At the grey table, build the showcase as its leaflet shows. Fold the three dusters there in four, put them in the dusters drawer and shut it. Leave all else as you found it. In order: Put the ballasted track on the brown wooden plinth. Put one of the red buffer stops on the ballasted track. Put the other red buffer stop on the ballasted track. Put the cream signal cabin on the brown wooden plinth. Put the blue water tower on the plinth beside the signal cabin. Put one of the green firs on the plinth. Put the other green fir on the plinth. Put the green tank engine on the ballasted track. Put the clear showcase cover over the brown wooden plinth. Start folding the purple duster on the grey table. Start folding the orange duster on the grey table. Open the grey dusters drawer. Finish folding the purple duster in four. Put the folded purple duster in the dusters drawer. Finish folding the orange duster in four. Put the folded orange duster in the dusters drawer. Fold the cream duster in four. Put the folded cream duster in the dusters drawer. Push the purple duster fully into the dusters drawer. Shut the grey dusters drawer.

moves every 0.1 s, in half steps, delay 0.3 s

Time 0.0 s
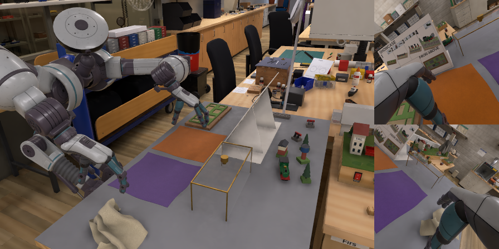C526 R433635428501600500598499479119t521486652i530630654m506630655e319522472 L498645548500600500402500521119t522514652i530370654m506370654e486608668

hold
E509498
E532492
E565483
E599474
E627466
E644462
E648461
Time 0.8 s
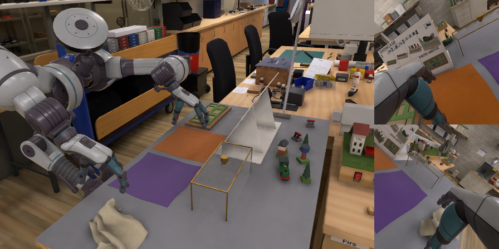C526 R433635428500600500598499479119t521486652i530630654m506630655e319522472 L498645548500600500402500521119t522514652i530370654m506370654e486608668

E637464
E613470
E578479
hold
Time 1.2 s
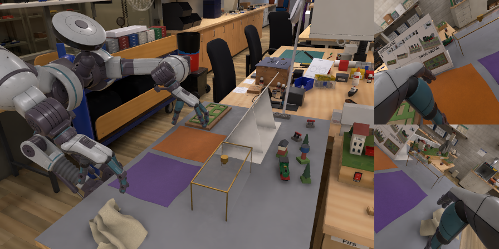C526 R433635428500600500598499479119t521486652i530630654m506630655e319522472 L498645548500600500402500521119t522514652i530370654m506370654e486608668

hold
hold
hold
hold
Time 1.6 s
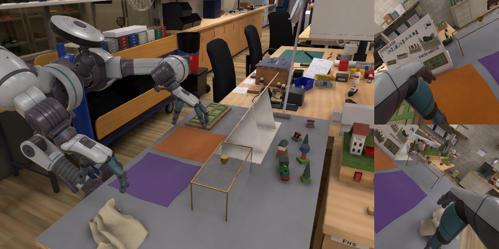C526 R433635428500600500598499479119t521486652i530630654m506630655e319522472 L498645548500600500402500521119t522514652i530370654m506370654e486608668

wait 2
L503496516
L503492536
L506488558
L509486572e489494570
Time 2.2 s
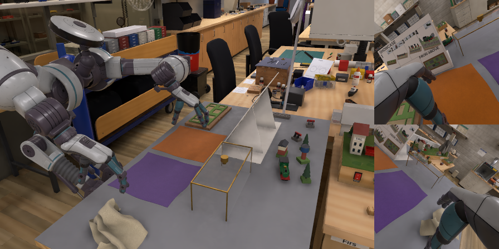C526 R433635428500600500598499479119t521486652i530630654m506630655e319522472 L498645548500600500402500521119t522514652i530370654m506370654e486608668

L511484582e485492583
L511482588e481494587
L509484592e477498589
L509480592e471490593
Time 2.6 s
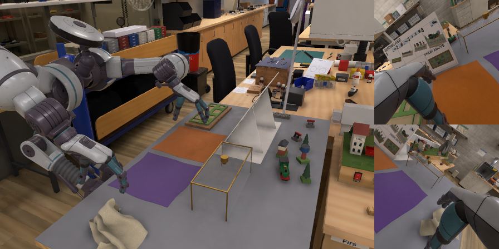C526 R433635428501600500598499479119t521486652i530630654m506630655e319522472 L500642563500600500402500521119t522514652i530370654m506370654e484607682

L509480592
L511480592
L511484592
L511482590e457492588
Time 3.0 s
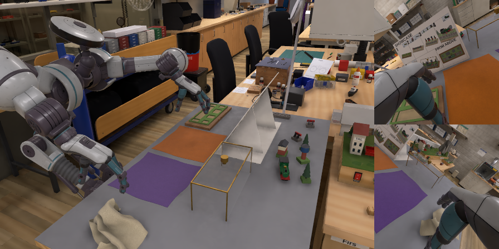C526 R433635428501600500598499479119t521486652i530630654m506630655e319522472 L502638581500600500402500521119t522514652i530370654m506370654e478606701

L511482590
L511482592
L509482592
L511480592e443496580
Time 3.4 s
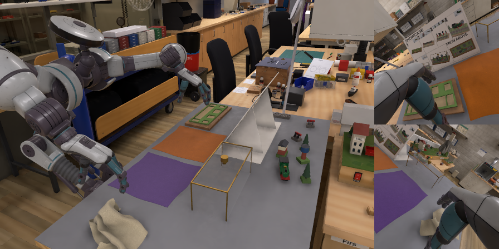C526 R433635428501600500598499479119t521486652i530630654m506630655e319522472 L504635598500600500402500521119t522514652i530370654m506370654e470605719

L509482592e441492574
L511480590e439492572
L509482590e438494564
L511482590e434498566
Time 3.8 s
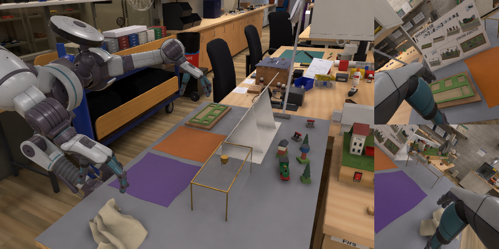C526 R433635428501600500598499479119t521486652i530630654m506630655e319522472 L506631617500600500402500521119t522514652i530370654m506370654e458604735

L511482592e434498560
L511482592e434494554
L509482586
L509484578
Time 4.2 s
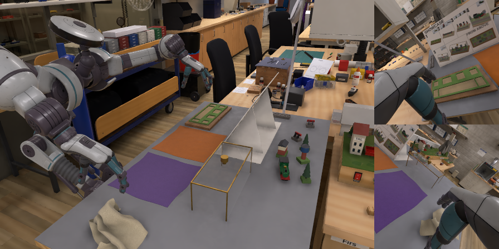C526 R433635428501600500598499479119t521486652i530630654m506630655e319522472 L508627638500600500402500521119t522514652i530370654m506370654e445604749

L506488564
L506490546
L503496524
hold
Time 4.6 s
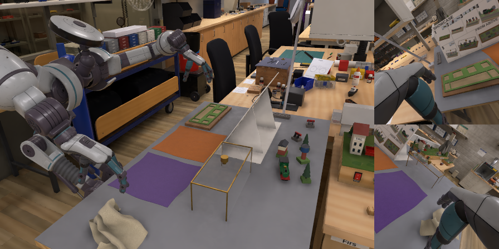C526 R433635428501600500598499479119t521486652i530630654m506630655e319522472 L510624652500600500402500521119t522514652i530370654m506370654e433603758

hold
hold
hold
L500498500
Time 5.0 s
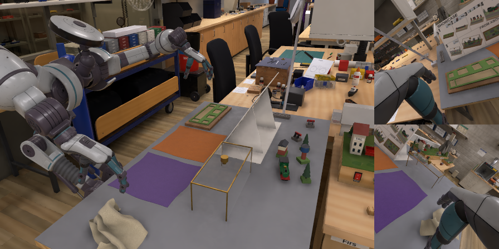C526 R433635428501600500598499479119t521486652i530630654m506630655e319522472 L510623657500600500402500521119t522514652i530370654m506370654e430603759

R500494500e504492504 L500494500
R500486500e508478510 L500486500e504500498
R500476500e512464512 L500476500e504498496
R498468500e512456512 L500468500e504492496
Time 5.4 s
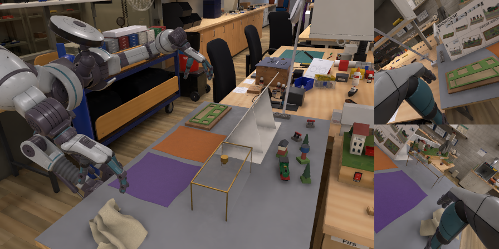C526 R433635428501600500598499479119t521486652i530630654m506630655e319521472 L510622657500600500402500521119t522514652i530370654m506370654e431603759

R500460500e510450510 L500460502500500498500e504482494
R500454500e510446512 L500452500e504478494
R500444500500500498500e509442516 L500444500e508474492
R500446500e507446514 L500448500e508472492
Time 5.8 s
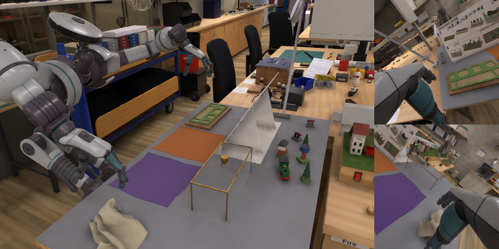C526 R433628429500600500598499479119t521486652i530630654m506630655e322513474 L510616657500600500402500521119t522514652i530370654m506370654e432601758

R500454500e506452508 L500454500e504470494
R500460500e506454504 L500458500e502470494
R500458498e506452504 L500458498e502468494
R500454498e504452506 L500454500e502466496
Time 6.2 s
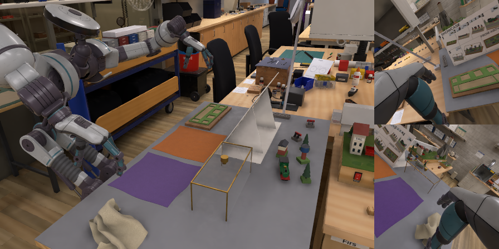C526 R433618429501600499598499479119t521486652i530630654m506630655e323502477 L510605657501600500402501521119t522514652i530370654m506370654e433595756

R500456500e504454506 L500456500e502466496
R500454500e504454506 L500454500e502468496
R500456500e504454504 L500456500e500466496
R500454500e502452506 L500454500e500464496
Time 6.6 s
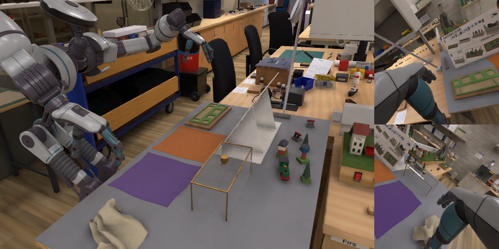C526 R433608428501600500598499479119t521486652i530630654m506630655e324493478 L510595657501600500402501521119t522514652i530370654m506370654e433589755

R500456500e502454504 L500456500e500466496
R500456500e502454504 L500454500e498464496
R500458500e502454502 L498458500e496464496
R500458500e502452502 L498458500500500498500e496462498
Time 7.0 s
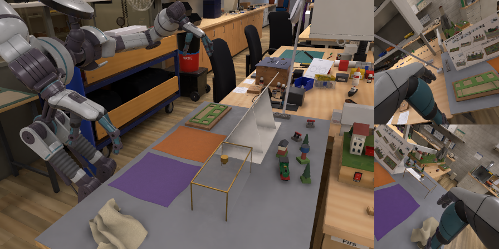C526 R433599428501600499598498479119t521486652i530630654m506630655e325483479 L510587657501600500402501521119t522514652i530370654m506370654e433581754

R498454500500500498500e502450504 L500454500e496462496
R498452500e500448504 L500450500e496458496
R498450500e500448504 L500450500e496456494
R500452500e502450502 L498454500e494458496
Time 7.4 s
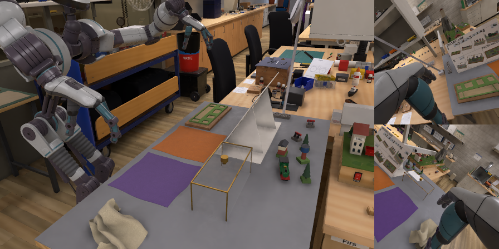C526 R433589428502600500598498479119t521486652i530630654m506630655e325473479 L510576657502600500402502521119t522514652i530370654m506370654e433574753

R500454500e502450502 L498454500e494458496
R500456500e502452500 L500454500e492458496
R500456500e502452500 L500456500e490458494
R500458500e502452500 L500458500e488458494
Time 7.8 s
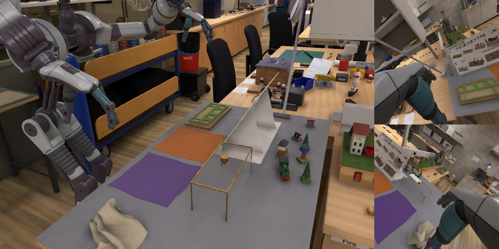C526 R433579428502600500598498479119t521486652i530630654m506630655e326463480 L510566657502600500402502521119t522514652i530370654m506370654e432565752

R498458500e502452502 L498458500e486458495
R498460500e504454502 L500460500e486462493
R500462500e506456502 L500464500e486464491
R502470500e508462500 L502472500e484468491
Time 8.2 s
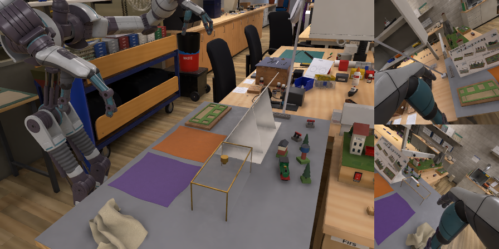C526 R433571429502600500598498479119t521486652i530630654m506630655e326453480 L510558657502600500402502521119t522514652i530370654m506370654e430556751

R502480498498500502500e512470500 L502482500e484474489
R502494500e516480501 L504494500500500502500e490492488
R502502500500500502500 L504506498e500506490
R502508500 L504512498500500502500e506512492
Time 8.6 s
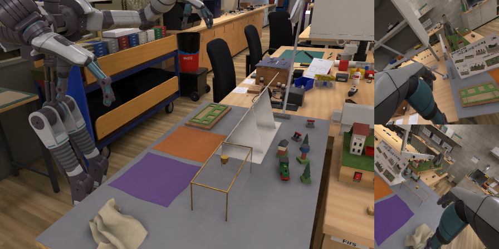C526 R433564428501600499598498480119t521486652i530630654m506630655e328445480 L510552657501600500402501521119t522514652i530370654m506370654e427549749

hold
hold
hold
hold
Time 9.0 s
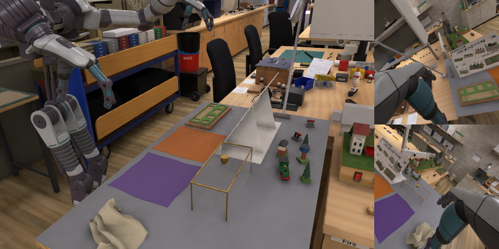C526 R434566428501600500598499480119t521486652i530630654m506630655e330445480 L511554657500600500402500521119t522514652i530370654m506370654e427551747

R500496502500500500500 E492512
E475538
R502498500 E454572
E436600
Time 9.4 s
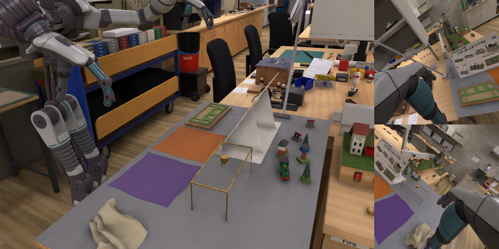C526 R433565428501600500598499479119t521486652i530630654m506630655e330444480 L510553657500600500402500521119t522514652i530370654m506370654e427551748

E429611
E435600
E454571
hold
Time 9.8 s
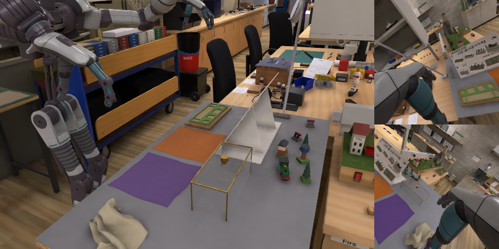C526 R433566428500600500598500480119t521486652i530630654m506630655e330444480 L511554657500600500402500521119t522514652i530370654m506370654e427551748

hold
hold
hold
hold
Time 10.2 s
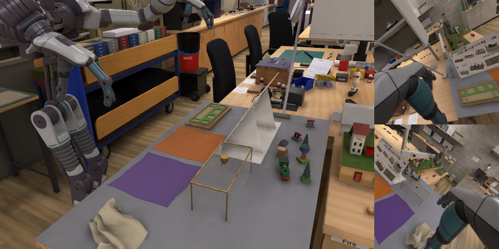C526 R433566428500600500598500480119t521486652i530630654m506630655e330444480 L511554657500600500402500521119t522514652i530370654m506370654e427551748

hold
hold
B500501499
B501503498
B502507496
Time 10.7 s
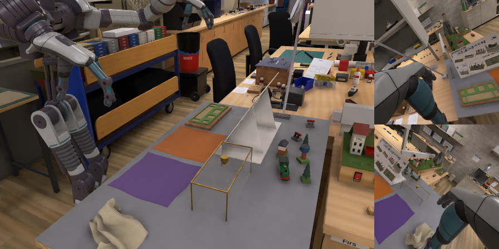C526 R433565428500600500598499480119t521486652i530630654m506630655e330444480 L511553657500600500402500521119t522514652i530370654m506370654e427551748

B504510493
B505513491
B506516489
B507520487
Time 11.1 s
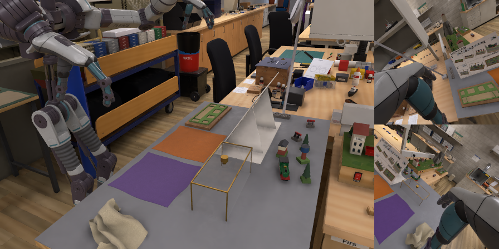C526 R432566429501600500598499478119t521486652i530630654m506630655e330444482 L512553657500600500402500522119t522514652i530370654m506370654e429551749

B508523485
B509525483
B509527481
B510530480
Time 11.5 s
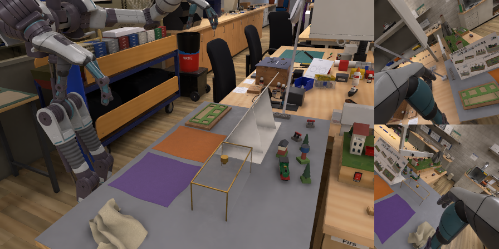C526 R430565433501600500597499475119t521486652i530630654m506630655e330444489 L518553657500600500403500526119t522514652i530370654m506370654e439551752

B511532478
B513534477
B513536476
B514538475
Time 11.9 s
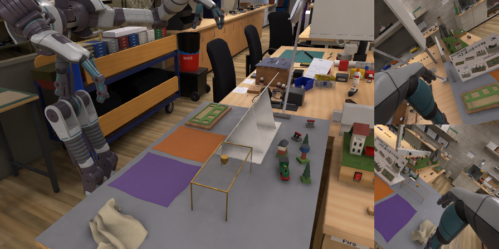C526 R426565438501600500595499469119t521486652i530630654m506630655e329444501 L527553657500600500405500531119t522514652i530370654m506370654e453551756

B514539474
B514540473
B514540472
B515541472
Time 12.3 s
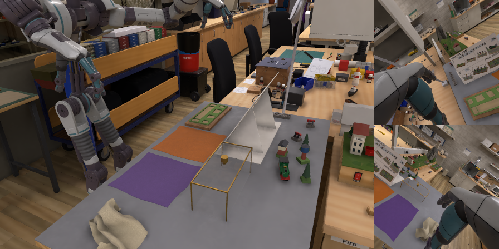C526 R423565446501600500593499463119t521486652i530630654m506630655e330444515 L539553657500600500407500538119t522514652i530370654m506370654e472551761

B515541472
B515541472
B515541472
B515541472
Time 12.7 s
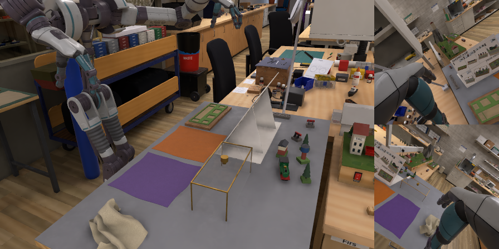C526 R419565454501600499590499455119t521486652i530630654m506630655e332444530 L551553656500600500411500545119t522514652i530370654m506370654e493550764

B515540473
B514539474
B514538475
B513536475
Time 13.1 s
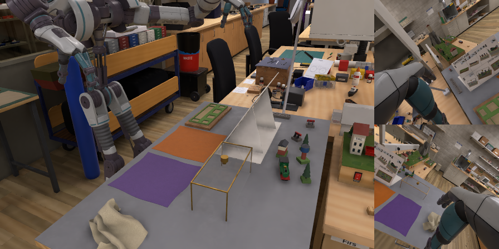C526 R415565464500600499585499448119t521486652i530630654m506630655e335444545 L566553653500600500415500553119t522514652i530370654m506370654e515551766

B513534476
B512533478
B511531480
B509528481
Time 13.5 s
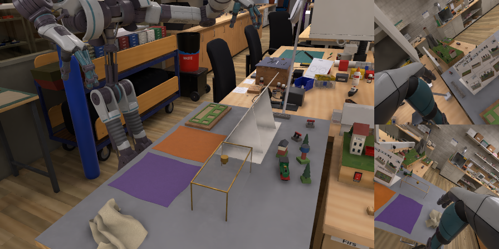C526 R414565471500600499581499442119t521486652i530630654m506630655e339444559 L577553649500600500419500559119t522514652i530370654m506370654e534551766

B509525482
B508523484
B507520487
B506517489
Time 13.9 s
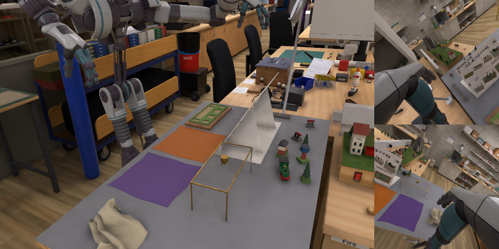C526 R412565478500600499578499438119t521486652i530630654m506630655e343444569 L585553647500600500422500563119t522514652i530370654m506370654e549551765

B505514491
B504511492
B502507495
B501504497
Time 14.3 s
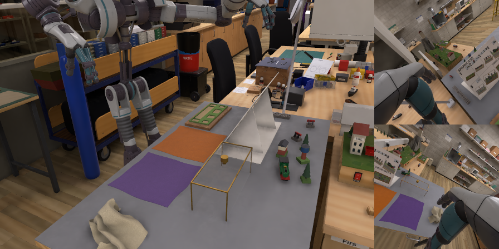C526 R412565481500600499576499435119t521486652i530630654m506630655e346444575 L590553645500600500424500565119t522514652i530370654m506370654e558551764

hold
hold
hold
hold
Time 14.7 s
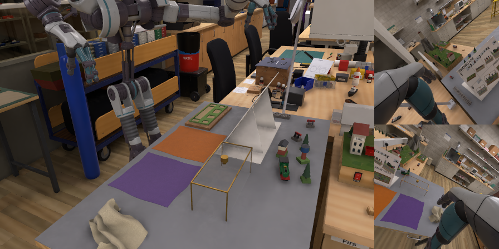C526 R412565482500600499576499435119t521486652i530630654m506630655e347444577 L590553644500600500425500566119t522514652i530370654m506370654e561551764

hold
E501499
E516492
E544478
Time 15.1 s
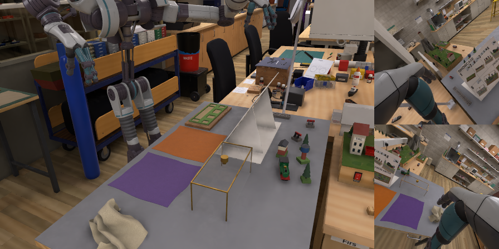C526 R411565482500600499576499435119t521486652i530630654m506630655e347444577 L590553644500600500425500566119t522514652i530370654m506370654e561551764

E573464
E588456
E581460
E554473
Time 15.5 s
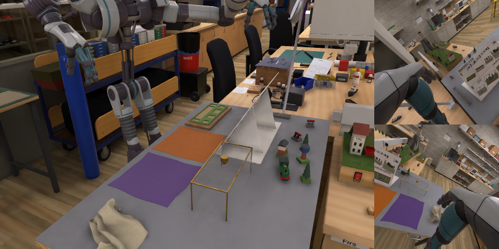C526 R411565482500600499576499435119t521486652i530630654m506630655e347444577 L590553644500600500425500566119t522514652i530370654m506370654e561551764

hold
hold
hold
hold
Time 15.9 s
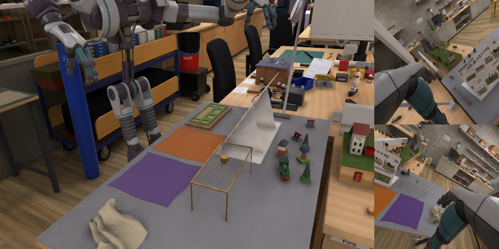C526 R412565482500600499576499435119t521486652i530630654m506630655e347444577 L590553644500600500425500566119t522514652i530370654m506370654e561551764

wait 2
L507512496500504500500
L515528489500508500500t500495501i500503501m500502500
L524546482500514500500t500499500i500501500m500501500
L532554475500518500500t500497501i500504501m500505500
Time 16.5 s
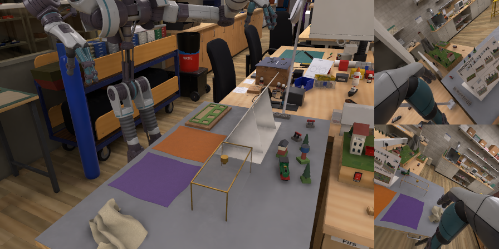C526 R411565482500600499576499435119t521486652i530630654m506630655e347444577 L591554644500600500425501567119t522514652i530370654m506370654e561551764

L536564473500520500500t500496500i500505500m500505500
L537568472500522500500t500494501i500506500m500505500
L539570471500522500500t500494500i500505500m500505500
L540568473497522499500t499495500i500505500m500505500
